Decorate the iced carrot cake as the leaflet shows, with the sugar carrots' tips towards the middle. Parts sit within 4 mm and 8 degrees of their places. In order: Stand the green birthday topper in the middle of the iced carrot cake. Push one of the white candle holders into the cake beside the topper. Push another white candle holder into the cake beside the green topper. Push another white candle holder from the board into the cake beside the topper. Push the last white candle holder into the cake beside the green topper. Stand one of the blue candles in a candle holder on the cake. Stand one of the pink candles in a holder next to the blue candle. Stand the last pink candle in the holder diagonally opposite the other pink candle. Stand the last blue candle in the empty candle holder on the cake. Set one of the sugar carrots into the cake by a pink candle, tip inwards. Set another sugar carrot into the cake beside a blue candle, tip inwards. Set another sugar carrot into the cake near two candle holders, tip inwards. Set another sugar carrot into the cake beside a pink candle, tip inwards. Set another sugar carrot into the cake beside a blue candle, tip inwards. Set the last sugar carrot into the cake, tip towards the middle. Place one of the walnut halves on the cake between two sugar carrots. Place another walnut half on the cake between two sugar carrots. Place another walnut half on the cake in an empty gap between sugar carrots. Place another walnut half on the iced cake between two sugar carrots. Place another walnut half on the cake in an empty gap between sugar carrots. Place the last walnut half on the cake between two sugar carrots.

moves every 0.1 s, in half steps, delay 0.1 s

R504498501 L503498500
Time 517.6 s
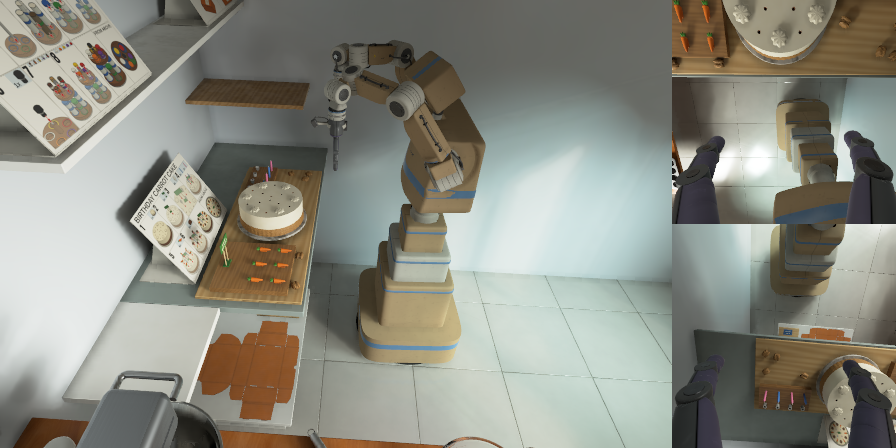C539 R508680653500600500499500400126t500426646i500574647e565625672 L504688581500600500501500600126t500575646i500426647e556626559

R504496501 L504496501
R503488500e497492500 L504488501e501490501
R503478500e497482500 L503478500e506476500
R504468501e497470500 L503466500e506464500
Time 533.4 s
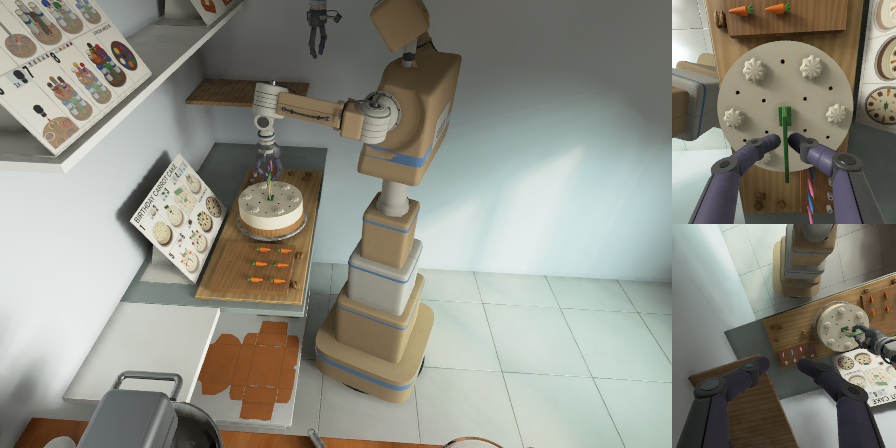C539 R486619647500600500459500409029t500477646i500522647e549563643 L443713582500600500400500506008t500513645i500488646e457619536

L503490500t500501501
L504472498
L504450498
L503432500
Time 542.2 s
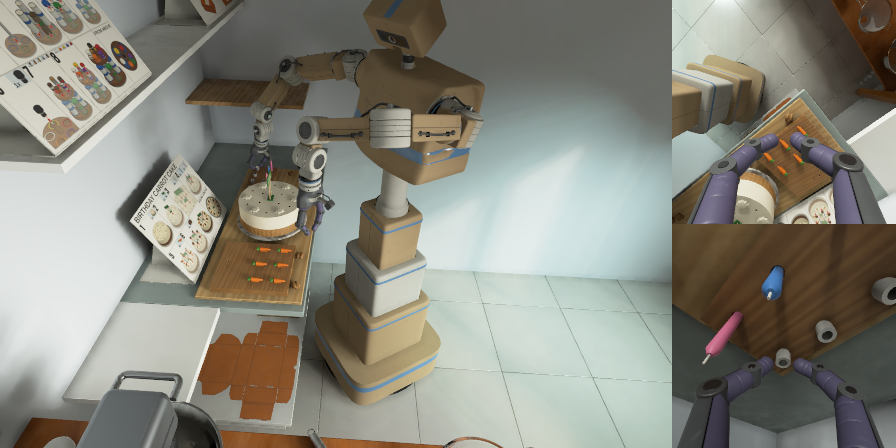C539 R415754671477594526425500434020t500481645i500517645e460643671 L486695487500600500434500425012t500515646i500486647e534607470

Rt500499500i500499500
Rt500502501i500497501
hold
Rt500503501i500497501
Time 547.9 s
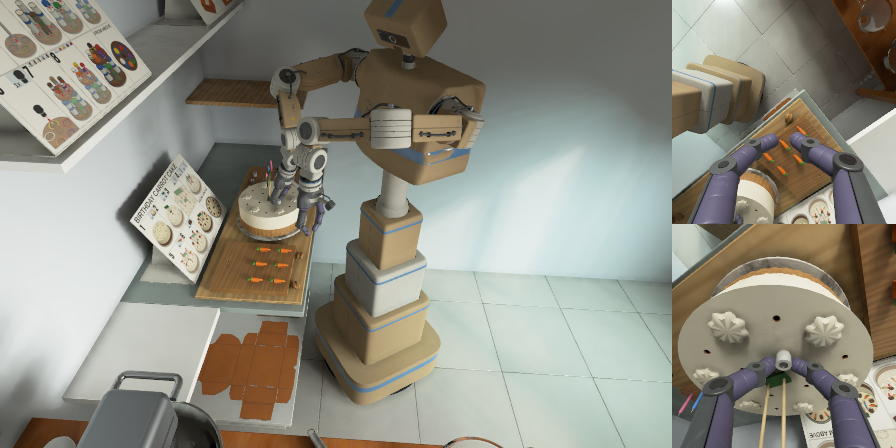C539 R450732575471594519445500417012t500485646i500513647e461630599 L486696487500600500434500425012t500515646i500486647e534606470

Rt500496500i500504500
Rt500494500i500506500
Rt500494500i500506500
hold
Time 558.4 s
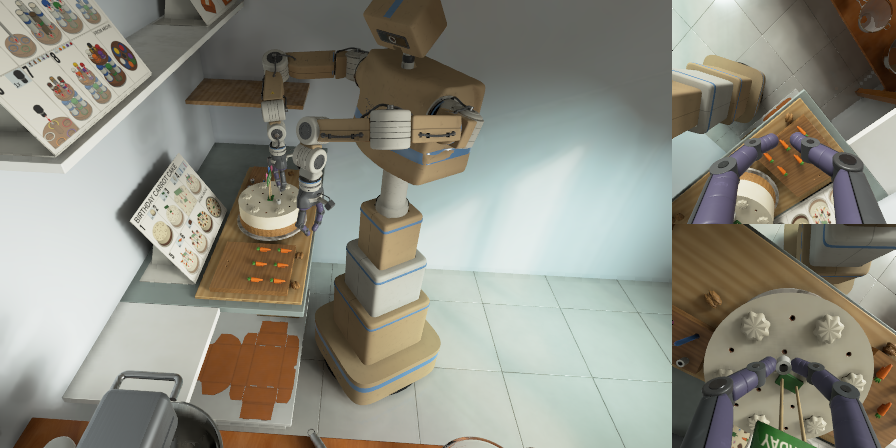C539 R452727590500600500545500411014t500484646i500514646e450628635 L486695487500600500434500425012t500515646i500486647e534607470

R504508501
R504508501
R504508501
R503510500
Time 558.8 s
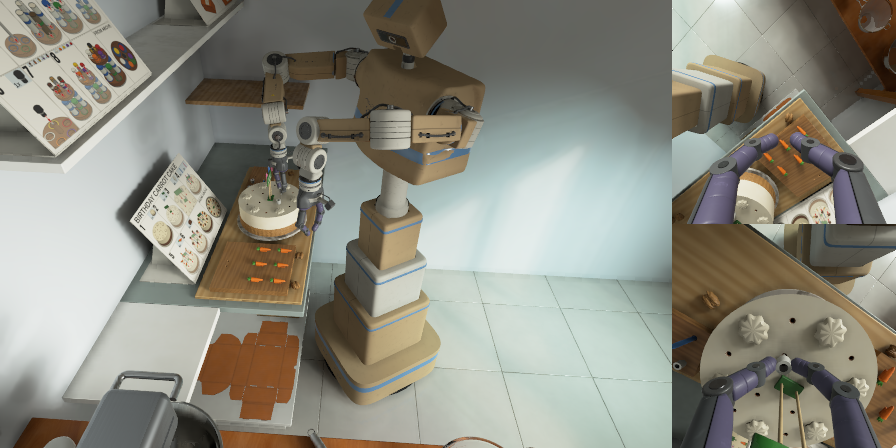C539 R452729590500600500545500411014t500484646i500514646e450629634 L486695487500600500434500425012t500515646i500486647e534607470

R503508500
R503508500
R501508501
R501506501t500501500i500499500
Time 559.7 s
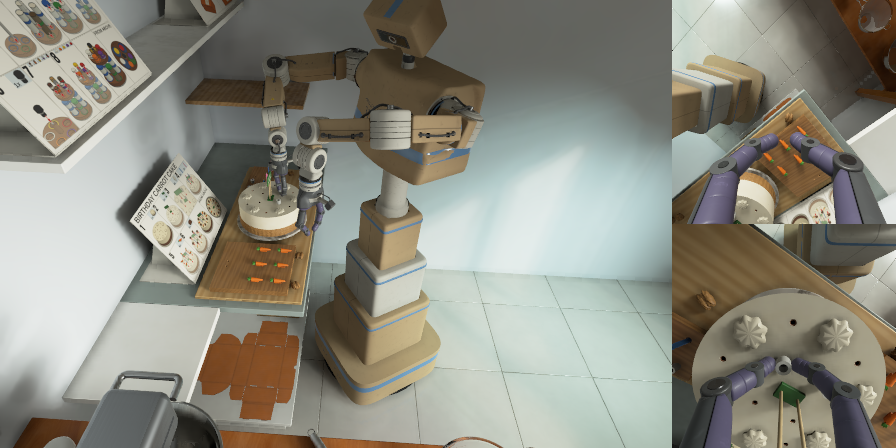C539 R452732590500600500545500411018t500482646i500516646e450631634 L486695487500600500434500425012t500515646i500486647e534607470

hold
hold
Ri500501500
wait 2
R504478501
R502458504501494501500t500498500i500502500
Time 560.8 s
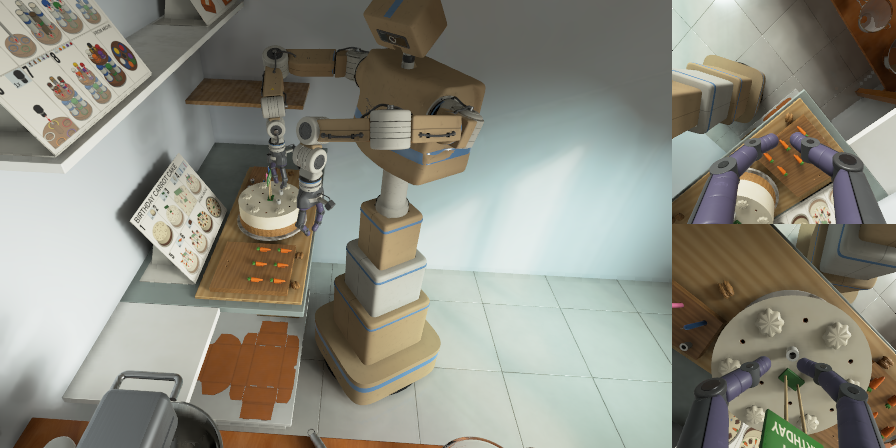C539 R449723593499600500563501423028t500477646i500522647e450624638 L486695487500600500434500425012t500515646i500486647e534607470

R425500605500396500500e509496580
R426512604500394500500e510514573
R432530601500394500500e511530555
R434546595501396501500e508536535
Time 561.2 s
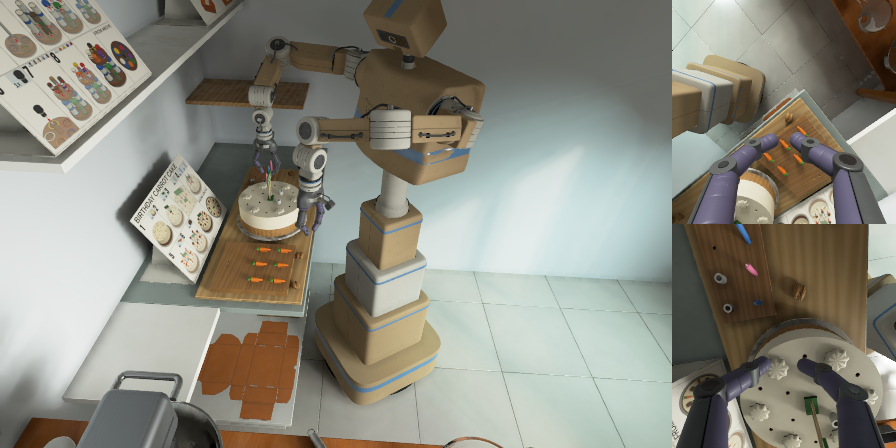C539 R435723613500600500599500483029t500477646i500522647e452622655 L486695487500600500434500425012t500515646i500486647e534607470

R436556593501394501500e505548521
R436556591501396501500e506546508
R441554585500402503500e501548499
R451548572500418503500e501546487
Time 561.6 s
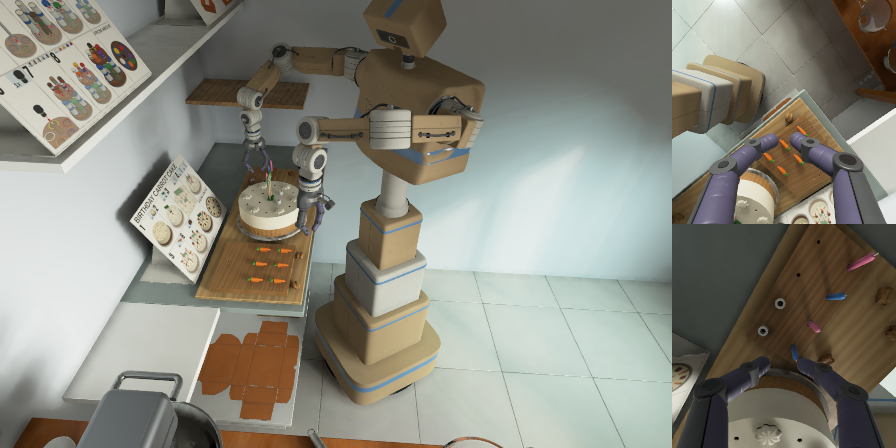C539 R421734633501600500584499554029t500477646i500522647e453630661 L486695487500600500434500425012t500515646i500486647e534607470

R470542546500446503500
R488536519500474503500
R500520503500490503500
R503504497
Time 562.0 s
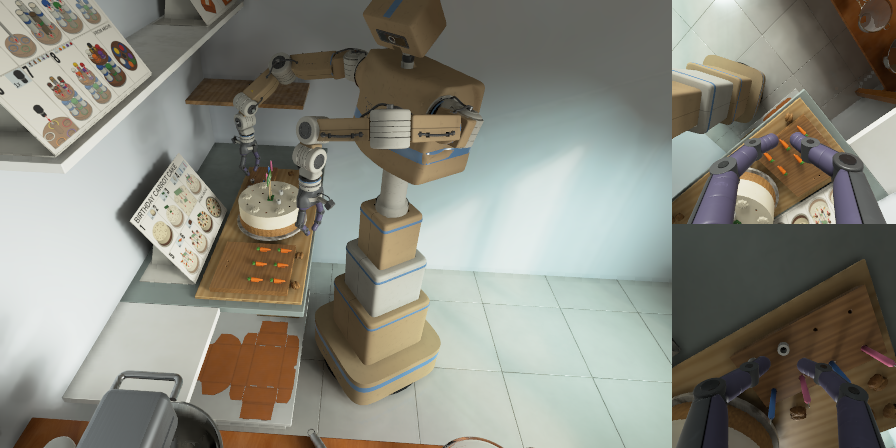C539 R413744644501600500556499583029t500477646i500522647e454638658 L486695487500600500434500425012t500515646i500486647e534607470

hold
hold
hold
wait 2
R506496497
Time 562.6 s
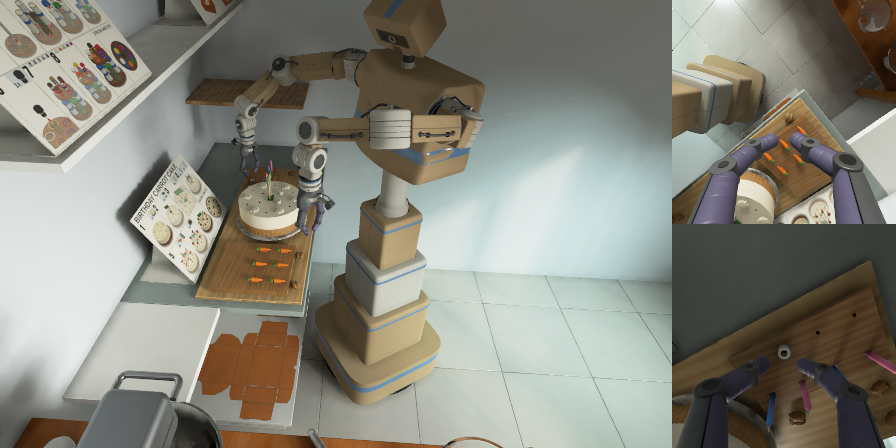C539 R413745644500600500555500584029t500477646i500522647e454638658 L486695487500600500434500425012t500515646i500486647e534607470

hold
hold
hold
R506514500t500502499i500497499
R507534501t500504499i500494498
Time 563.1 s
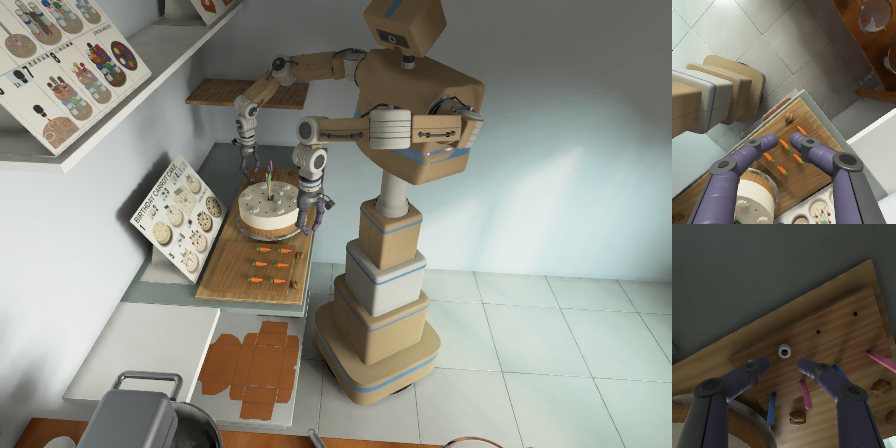C539 R413745643500600500555500584029t500477646i500522647e454639658 L486695487500600500434500425012t500515646i500486647e534607470

R507542501t500501500i500498500
R504536498t500503500i500495499
R504520498t500501501i500501501
Rt500502500i500497500
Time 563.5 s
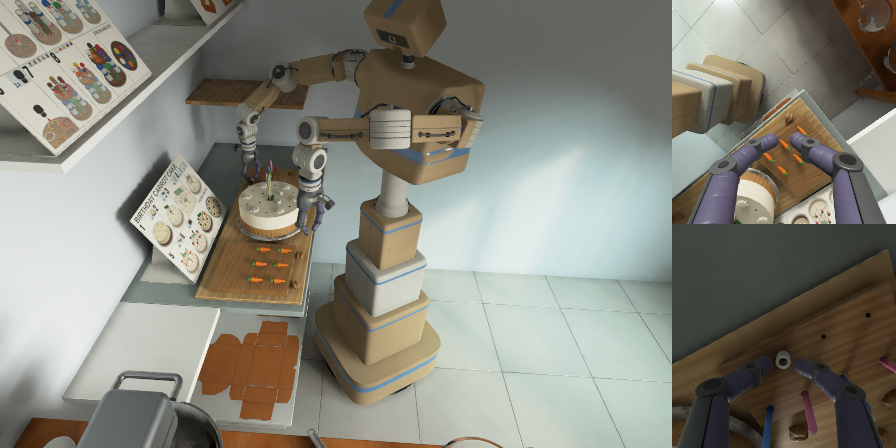C539 R414753644500600500555500584022t500480645i500518646e454645655 L486695487500600500434500425012t500515646i500486647e534607470

Rt500499500i500502501
Rt500504500i500497501
Ri500497501
Ri500495500
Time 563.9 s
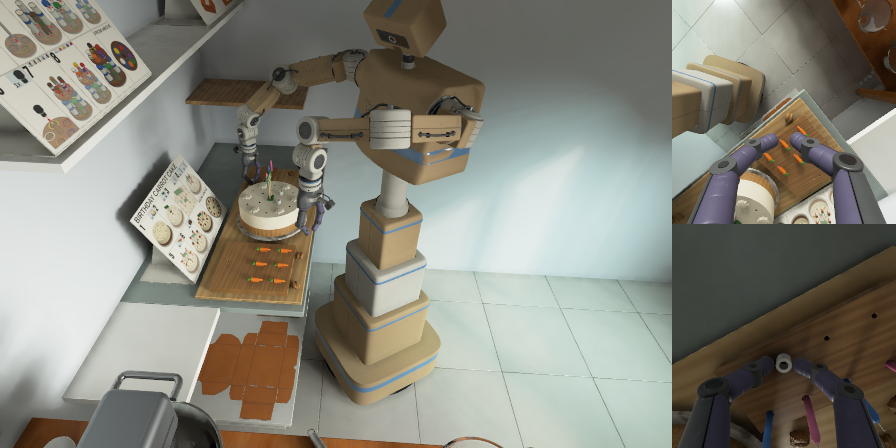C539 R414754644500600500555500584020t500481646i500518646e454646654 L486695487500600500434500425012t500515646i500486647e534607470

Rt500504500i500494500
Rt500501500i500498499
Rt500503499i500494498
Rt500504498i500493497
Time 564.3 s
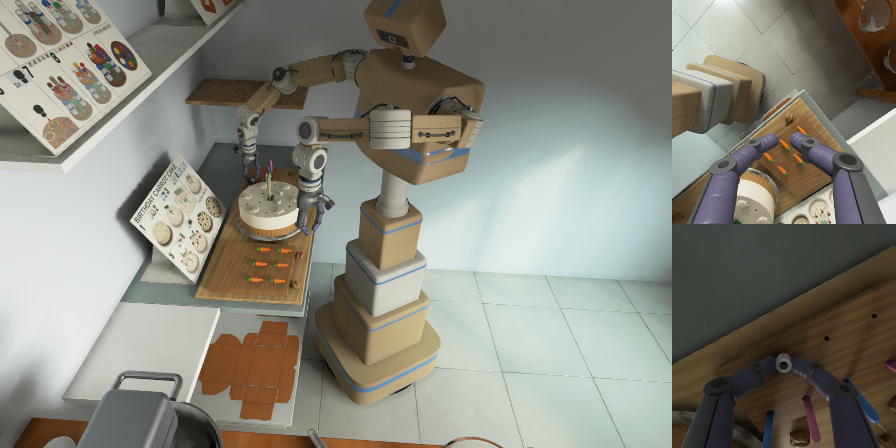C539 R414754644500600500555500584013t500485646i500514647e454646654 L486695487500600500434500425012t500515646i500486647e534607470

Rt500505498i500493497
hold
hold
R504478501t500504499i500495498
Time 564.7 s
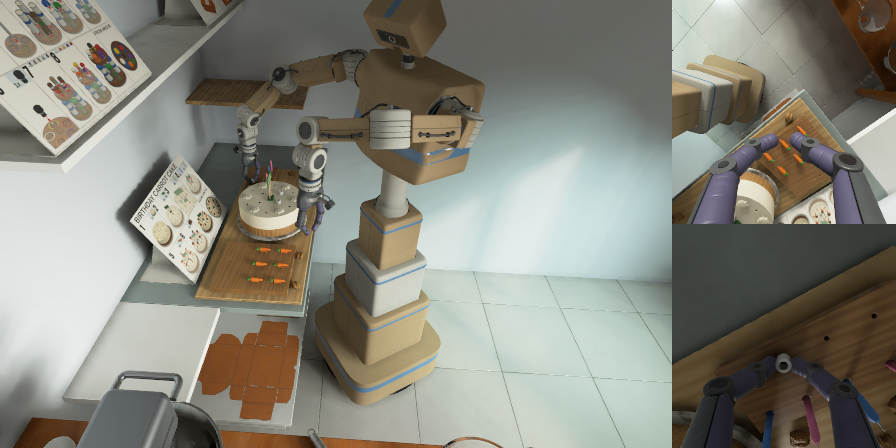C539 R414754644500600500555500584012t500485646i500514646e454646654 L486695487500600500434500425012t500515646i500486647e534607470

R506458497t500503499i500495499
R510440484i500496499
R516434466
R526426441i500496499
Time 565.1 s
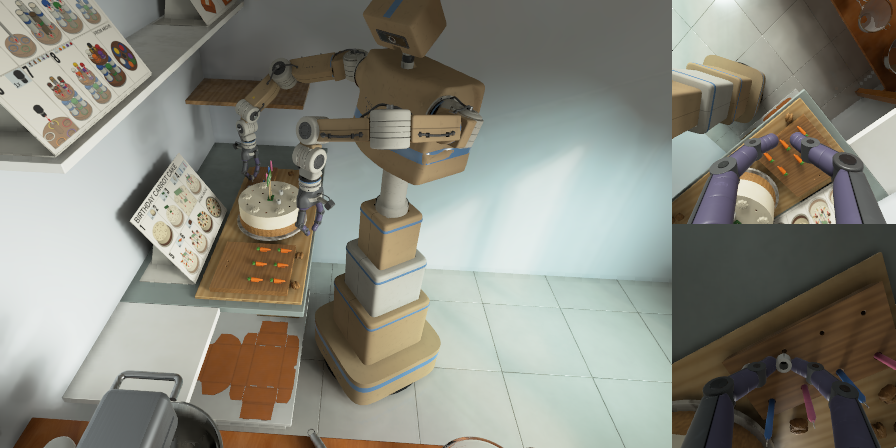C539 R414748642500600500555500584013t500485646i500514647e454640658 L486695487500600500434500425012t500515646i500486647e534607470

R534420421t500502500
R536418413
R535418406i500496499
R520434401500502497500t500502499i500497499
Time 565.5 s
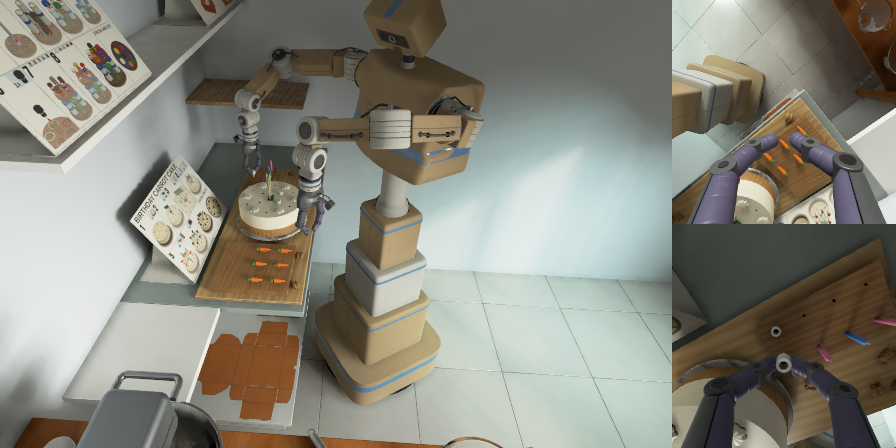C539 R420732628499600500554500584013t500485646i500514647e453631659 L486695487500600500434500425012t500515646i500486647e534607470

R507452391
R516474385
R536490387
R557498408
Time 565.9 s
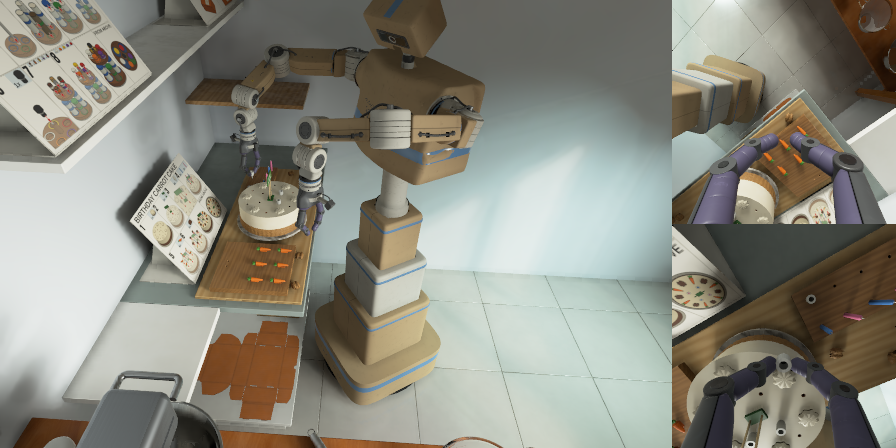C539 R423723603500600500555500583013t500485646i500514647e450627641 L486696487500600500434500425012t500515646i500486647e534607470

R566500431
R551512458
R528522480
R510518496
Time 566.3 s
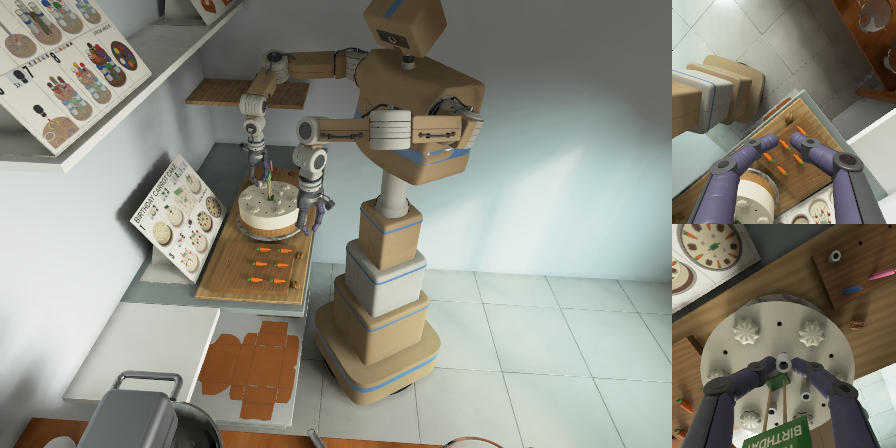C539 R433724591500600500555500583013t500485646i500514647e450629635 L486695487500600500434500425012t500515646i500486647e534607470

hold
hold
hold
hold
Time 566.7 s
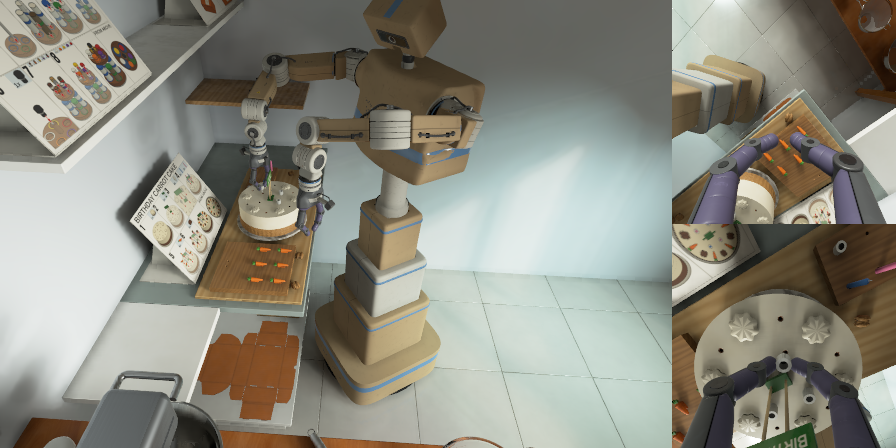C539 R433726590500600500555500583013t500485646i500514647e450630634 L486696487500600500434500425012t500515646i500486647e534607470

hold
hold
R503496503
hold
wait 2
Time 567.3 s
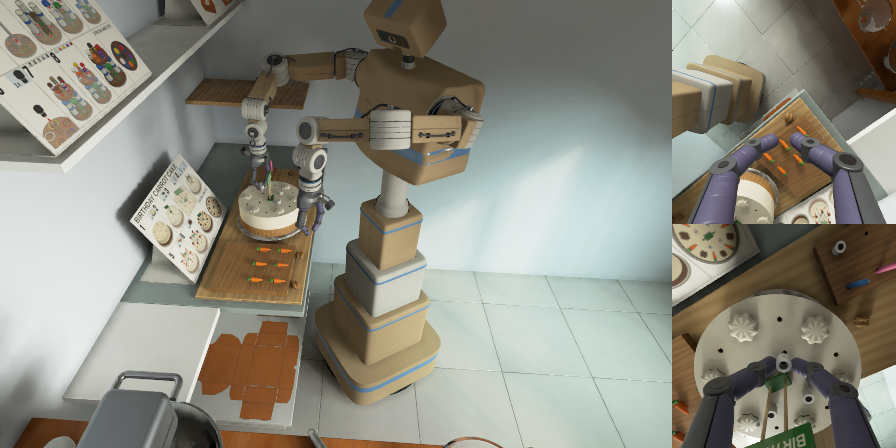C539 R434726590500600500555500583013t500485646i500514647e450630635 L486695487500600500434500425012t500515646i500486647e534607470

R504500501
R507504501
R507508501
R506508500
R503508500
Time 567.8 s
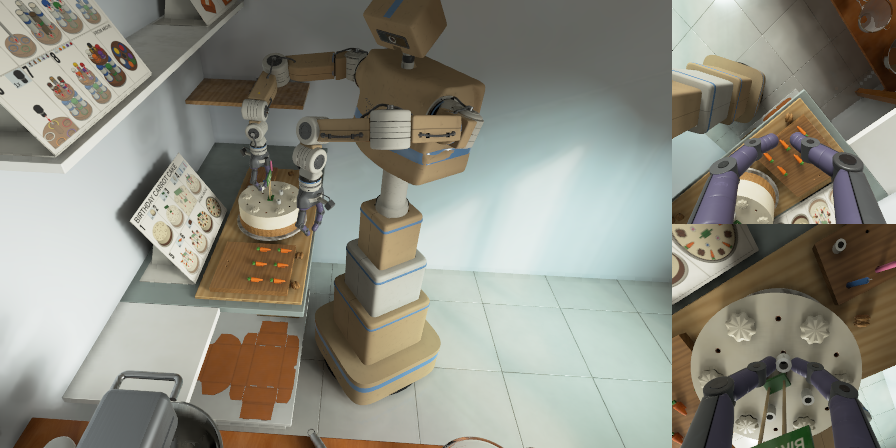C539 R434728591500600500555500583013t500485646i500514647e450631635 L486695487500600500434500425012t500515646i500486647e534607470

R503508500
R503508500
R504508501
R504508501
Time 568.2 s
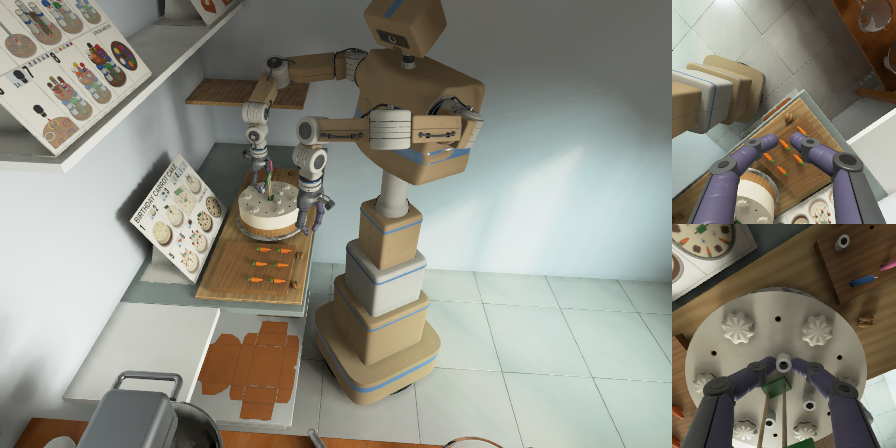C539 R434730590500600500555500583013t500485646i500514647e450633634 L486695487500600500434500425012t500515646i500486647e534607470

R504508501
R503506500t500501500i500499500
Rt500501500i500500501
Rt500498500i500502500
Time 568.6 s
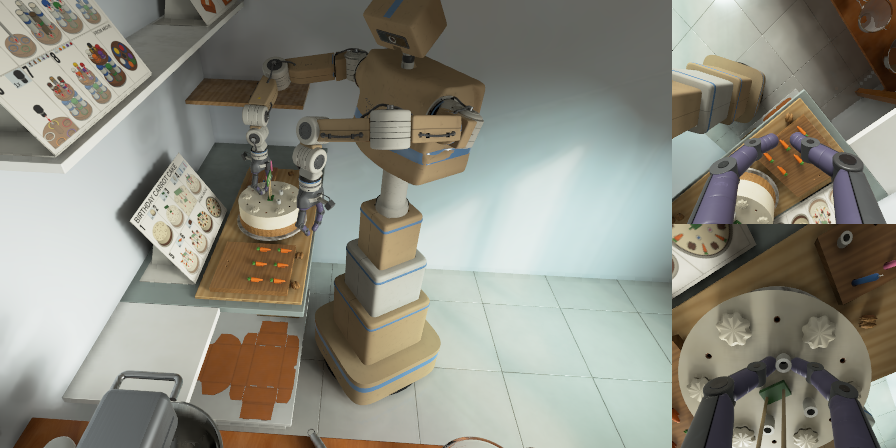C539 R434732590500600500555500583013t500485646i500514647e450634634 L486695487500600500434500425012t500515646i500486647e534607470

Rt500495500i500504500
Rt500493500i500507499
Rt500496500
Ri500503500
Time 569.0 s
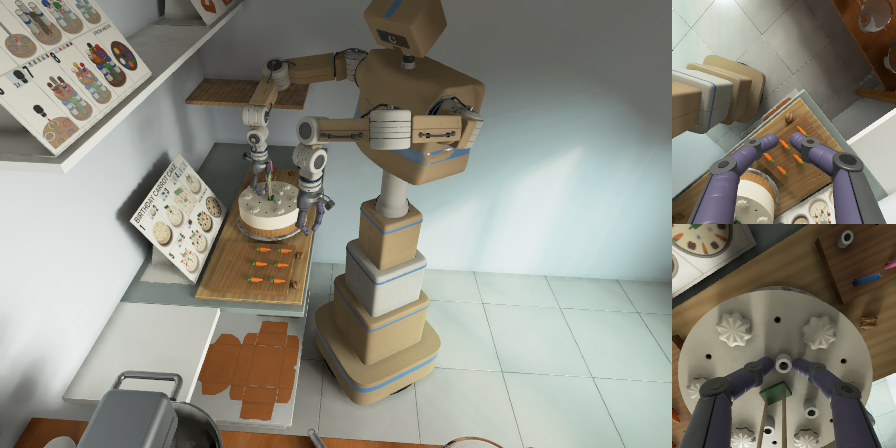C539 R434732590500600500555500583021t500480646i500518647e450634634 L486695487500600500434500425012t500515646i500486647e534607470

Ri500501500
hold
hold
R503474500
R500454506499496501500t500499500i500502500
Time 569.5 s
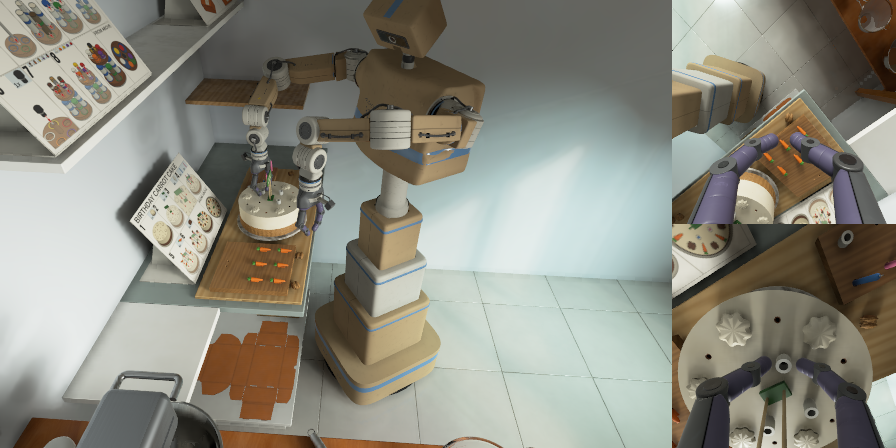C539 R434732591500600500555500583026t500478646i500521647e450634634 L486695487500600500434500425012t500515646i500486647e534607470

R488446530499478501500
R472454559500460500500i500501500
R454480589501448499500
R443510609501442499500
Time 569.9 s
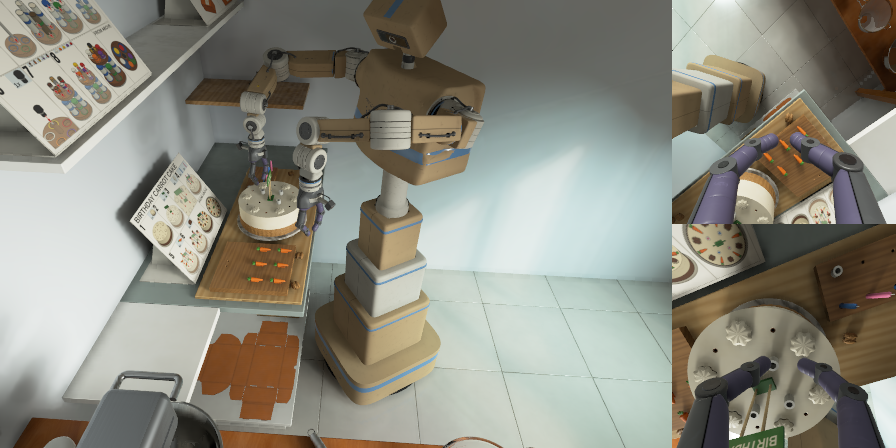C539 R430723598500600499538501592029t500477646i500522647e450627640 L486695487500600500434500425012t500515646i500486647e534607470

R442544610500442500500
R446566603499444501500
R451574595500446503500
R458570579500452503500
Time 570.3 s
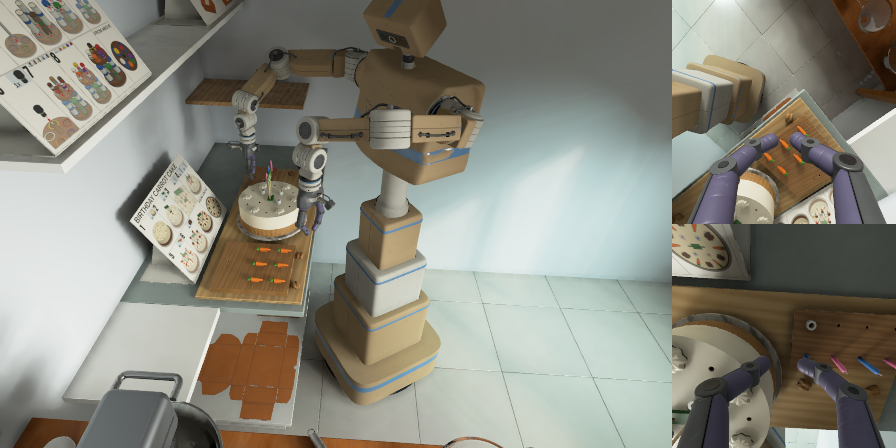C539 R418733621501600499499501600029t500477646i500522647e451630651 L486695487500600500434500425012t500515646i500486647e534607470

R474558550500468503500
R491546524501484501500
R500524506
R503506500500498503500
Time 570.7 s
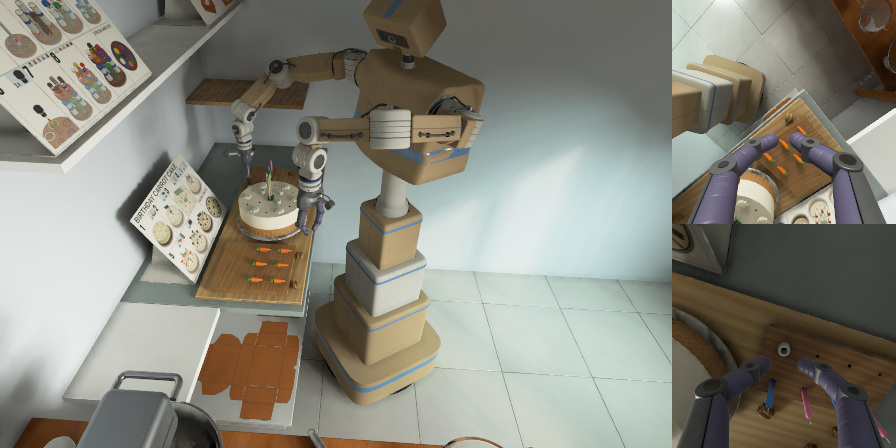C539 R413745630501600500479500598029t500477646i500522647e452638649 L486695487500600500434500425012t500515646i500486647e534607470

hold
R504496498
hold
hold
